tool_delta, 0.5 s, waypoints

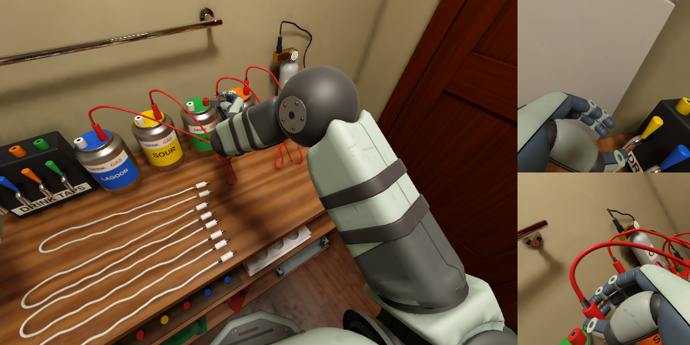R -115 344 569, -72 9 69, 69 0 73, 10, tips 11 25 104, 20 48 104, 4 48 105, -8 36 47. L -606 408 215, -32 41 86, 89 -18 42, 27, tips 13 -20 104, 20 -59 105, 5 -59 106, -8 -34 55. Base. Head -16 50. Camera 583, 0 77 64, 100 0 0

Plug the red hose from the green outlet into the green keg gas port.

R503501528500500500490t500521492i498491496m501489494r500499500 L500500500500500500501t499501500i500500500m500498499r500500500 B500500500
